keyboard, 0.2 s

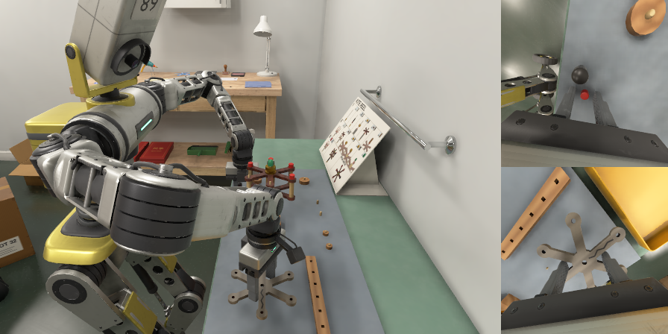R 26 542 522, 0 100 0, -54 0 -84, 62. L -28 600 990, 0 100 0, 100 0 -3, 33. Base. Camera 1386, 0 44 90, 100 0 0

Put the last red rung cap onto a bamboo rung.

R> x5 L> s1 x33
